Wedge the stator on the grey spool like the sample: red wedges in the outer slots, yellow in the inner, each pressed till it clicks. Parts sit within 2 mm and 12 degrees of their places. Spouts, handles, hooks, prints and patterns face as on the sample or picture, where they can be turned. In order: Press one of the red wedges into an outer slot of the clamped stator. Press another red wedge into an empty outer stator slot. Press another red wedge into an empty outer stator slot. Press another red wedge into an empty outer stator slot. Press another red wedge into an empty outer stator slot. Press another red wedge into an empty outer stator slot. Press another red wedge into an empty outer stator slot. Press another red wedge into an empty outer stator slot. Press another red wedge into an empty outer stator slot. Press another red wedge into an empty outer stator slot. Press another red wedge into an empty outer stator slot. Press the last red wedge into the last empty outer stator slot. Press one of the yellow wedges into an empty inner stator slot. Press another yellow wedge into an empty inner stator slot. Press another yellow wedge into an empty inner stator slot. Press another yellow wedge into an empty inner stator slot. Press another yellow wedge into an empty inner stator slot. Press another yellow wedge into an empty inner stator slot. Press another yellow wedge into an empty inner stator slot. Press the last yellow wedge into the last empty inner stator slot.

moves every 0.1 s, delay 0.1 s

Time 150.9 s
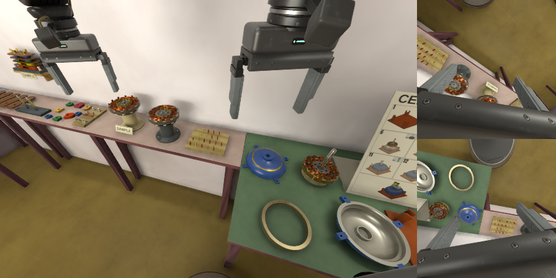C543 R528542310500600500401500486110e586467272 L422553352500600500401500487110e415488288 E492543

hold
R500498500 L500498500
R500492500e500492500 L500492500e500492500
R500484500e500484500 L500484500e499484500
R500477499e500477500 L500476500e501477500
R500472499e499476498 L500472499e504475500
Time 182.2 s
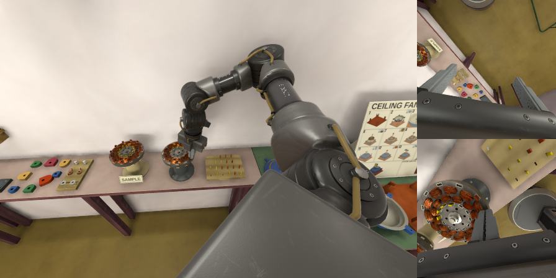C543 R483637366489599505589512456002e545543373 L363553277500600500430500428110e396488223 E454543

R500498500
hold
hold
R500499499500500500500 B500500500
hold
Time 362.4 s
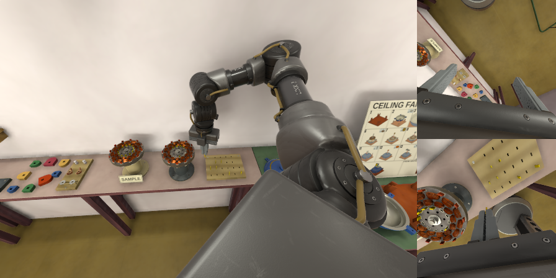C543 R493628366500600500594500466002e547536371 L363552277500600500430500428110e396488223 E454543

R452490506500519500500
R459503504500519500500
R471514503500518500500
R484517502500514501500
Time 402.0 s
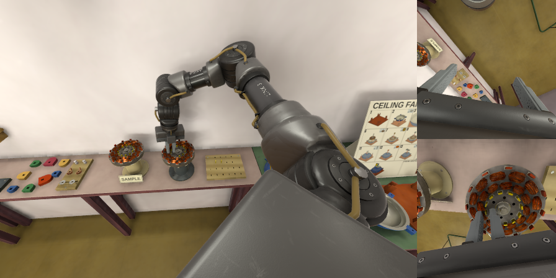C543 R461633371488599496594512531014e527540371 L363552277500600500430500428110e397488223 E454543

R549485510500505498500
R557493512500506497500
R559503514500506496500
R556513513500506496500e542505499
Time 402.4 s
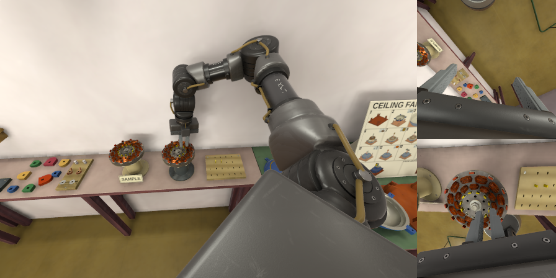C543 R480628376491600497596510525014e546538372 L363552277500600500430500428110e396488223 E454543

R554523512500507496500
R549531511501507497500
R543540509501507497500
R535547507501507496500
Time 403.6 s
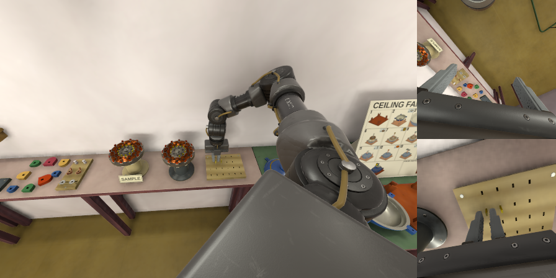C543 R511665383500600500600500506014e559558372 L363552277500600500430500428110e397488223 E454543

R499500499
hold
R500500500500500500486
hold
hold
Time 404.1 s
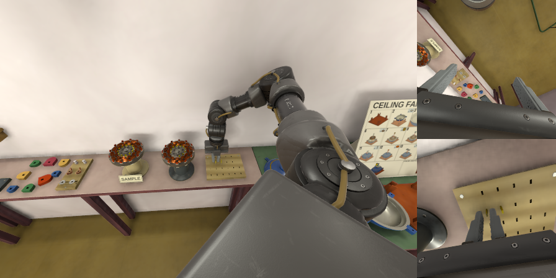C543 R511665383500600500600500506004e559558372 L363552277500600500430500428110e397488223 E454543

hold
hold
R500497499
R500493499
R499482499
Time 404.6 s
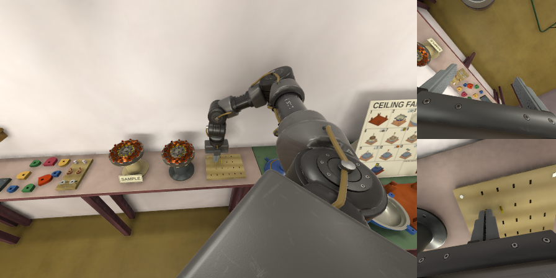C543 R511664383500600500600500506002e559558372 L363552277500600500430500428110e397488223 E454543

R498470499500499500500
R495459498500496500500
R491452497500491500500
R485448496499487500500e496471499
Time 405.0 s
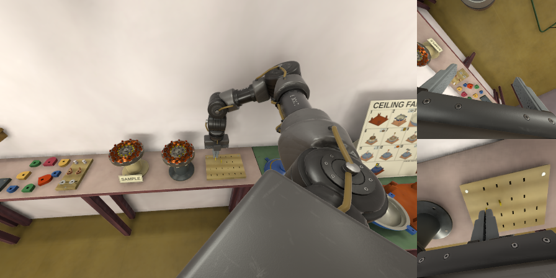C543 R510652382500600500599500510002e562551371 L363552277500600500430500428110e397488223 E454543

R479448494499485500500
R472453491500484499500
R466457489500484499500
R460465488500483499500e464476501
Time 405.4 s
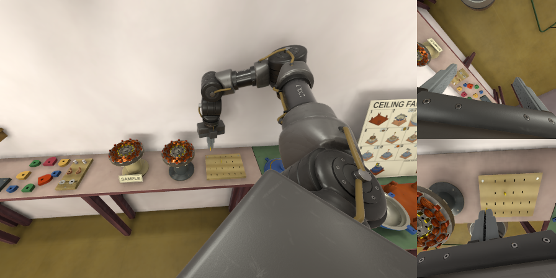C543 R500631380500600500595500531002e555540371 L363551277500600500430500428110e397488223 E454543

R454473486500484500500e457471498
R450482485500484500500e450475496
R447490484500484500500
R448499484500483500500
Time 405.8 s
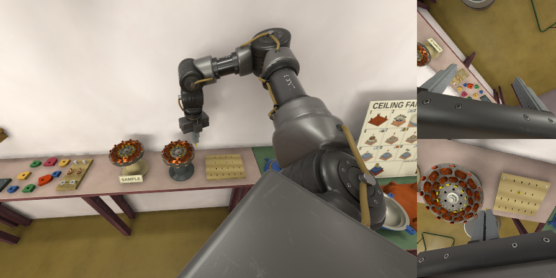C543 R482622374500600500586500551002e536531370 L363552277500600500430500428110e396488223 E454543

R451507485500483501500
R460513488500484501500
R471517491500486501500
R483516495500489500500
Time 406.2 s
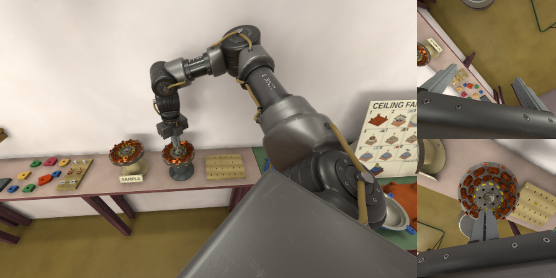C543 R464625369500600500572500569002e520533368 L363552277500600500430500428110e397488223 E454543

R493512498500493500500
R498506499
hold
hold
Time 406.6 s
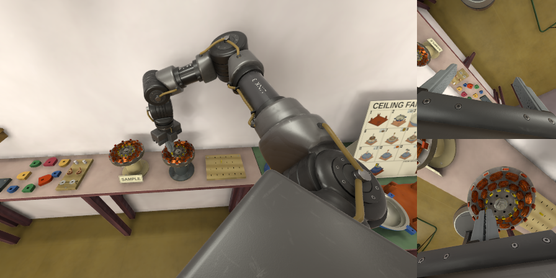C543 R461629368500600500566500575002e517535368 L363552277500600500430500428110e396488223 E454543

hold
R500500500500500500504
R500501500
R500502500
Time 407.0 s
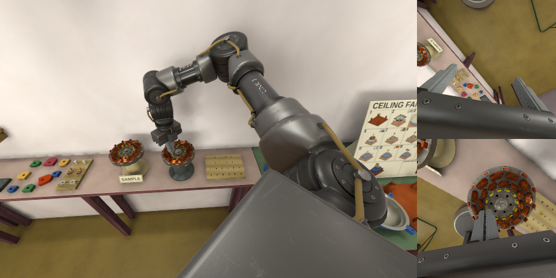C543 R461629368500600500566500575002e517536368 L363552277500600500430500428110e396488223 E454543

R500504500499500501500
R500505500
R500505500498500502500
R500505500497500502500
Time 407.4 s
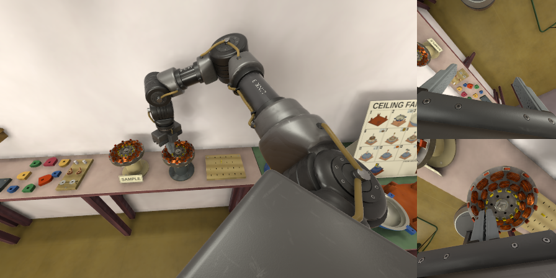C543 R461631368499600499566502575002e518537368 L363552277500600500430500428110e396488223 E454543

R500506500497500503500
R500506500498500503500
R500506500498500502500
R500506500498500501500
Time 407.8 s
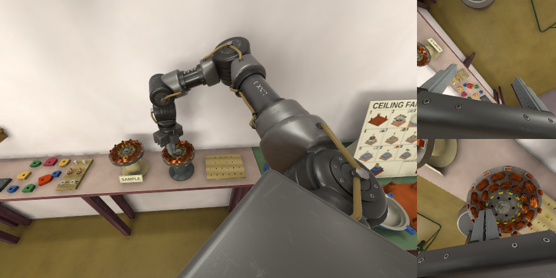C543 R461633368495600495566507575002e520539369 L363552277500600500430500428110e396488223 E454543

R500506500498500501500
R500506499498500502500
R500506499
R500507499499500501500
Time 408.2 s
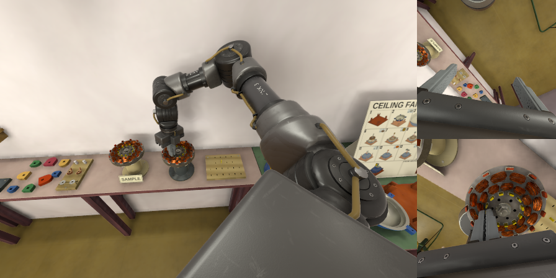C543 R461636368493600493566510575002e522541370 L363552277500600500430500428110e396488223 E454543

R500508499498500501500
R500508500498500501500
R500506500
R500504500
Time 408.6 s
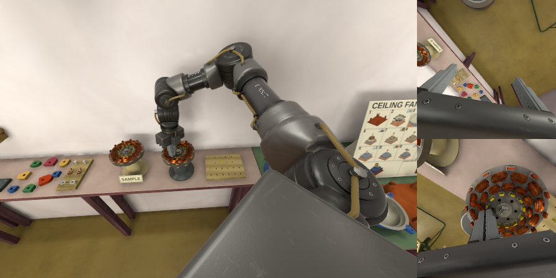C543 R461636368492599491565512575002e522542371 L363552277500600500430500428110e396488223 E454543

R500501500
R500499500
R500498500
hold
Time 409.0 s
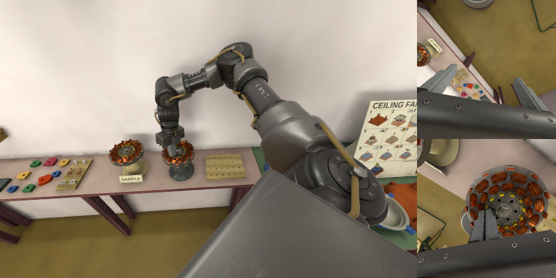C543 R461636368492599491566512575002e523542370 L363552277500600500430500428110e396488223 E454543

hold
R500498499500500501512
hold
hold
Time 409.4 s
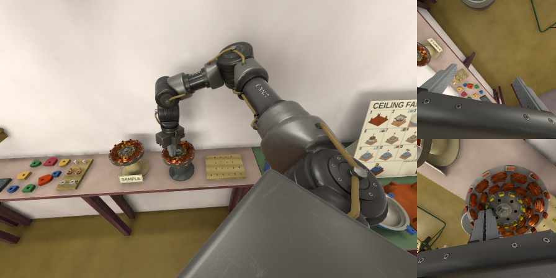C543 R461635368492599491565512575014e523542370 L363552277500600500430500428110e396488223 E454543

hold
R501498500
R501494500
R504489501500501500500
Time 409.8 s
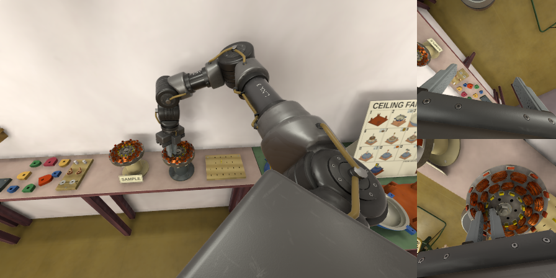C543 R461634368492599491565512575014e524541370 L363552277500600500430500428110e396488223 E454543

R515481504500503499500
R527479507500506498500
R541484511501511498500
R549495513501515497500
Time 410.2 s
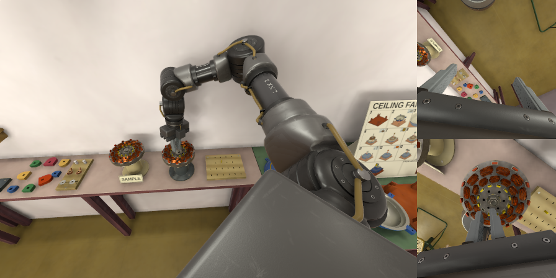C543 R471628370493599492571511569014e533537372 L363552277500600500430500428110e397488223 E454543

R553505515501517497500
R552512514500518497500
R549518514501518497500
R548522513501517497500
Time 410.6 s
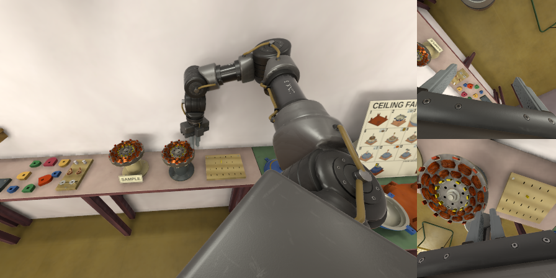C543 R493632377495600495588507547014e551541372 L363552277500600500430500428110e396488223 E454543

R546527512501517497500
R543531511501517497500e530515497
R540536511502518497500e523515497
R535539510502517498500e521519497
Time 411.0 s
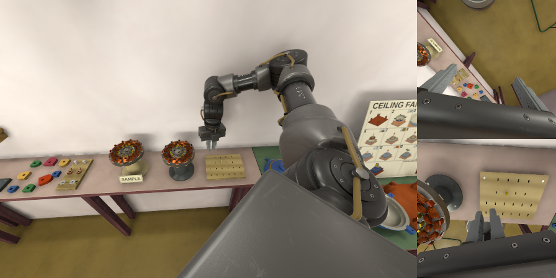C543 R509644381498600497596503527014e563548371 L363552277500600500430500428110e396488223 E454543

R528541507502516498500e515528497
R521541506502515498500e508526498
R514537503501510499500
R507528502501505500500
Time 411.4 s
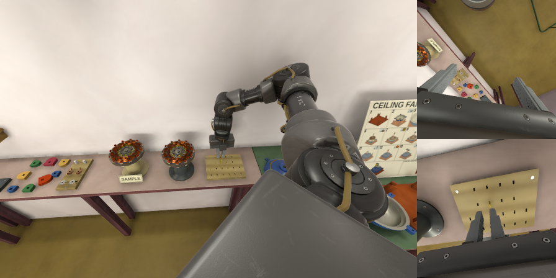C543 R518659383500600499600500508014e567557370 L363552277500600500430500428110e396488223 E454543

R502519500
R500510500
hold
hold
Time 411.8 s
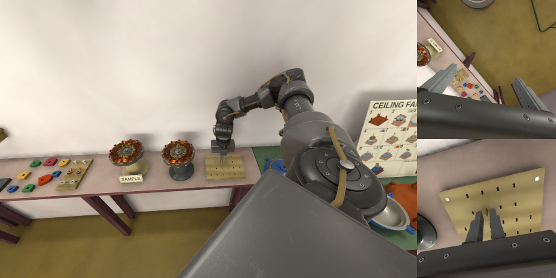C543 R519665383500600500600500507014e567559370 L363552277500600500430500428110e396488223 E454543

hold
R500499500500500500486
hold
hold
hold
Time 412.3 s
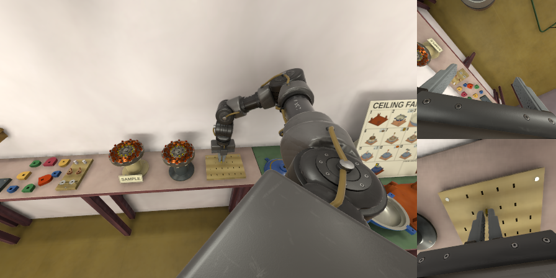C543 R519665383500600500600500507002e567559370 L363552277500600500430500428110e396488223 E454543

R500499500
R500495500
R499488500
R499476499500499500500
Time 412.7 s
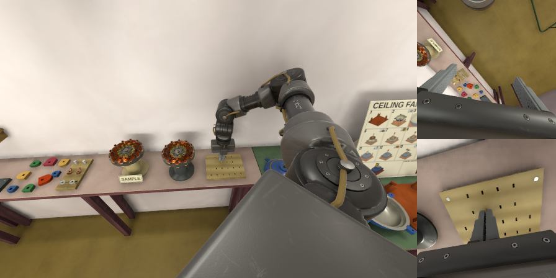C543 R518663383499600500600501507002e567558370 L363552277500600500430500428110e396488223 E454543

R498464499500495500500
R497453498500489500500
R494447497500484499500
R490444496500481499500e500474499
